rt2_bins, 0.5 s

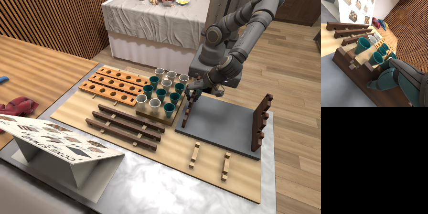R 446 -11 104, 1 3 -100, 3 -100 -3, 8, tips 12 29 106, 18 50 106, 2 50 106. Base. Camera 957 44 636, -59 -24 -77, -39 92 1

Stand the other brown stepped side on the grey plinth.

0 129 128 135 128 128 128 199 128 121 128 128 136 128 128 135 128 128 128 128
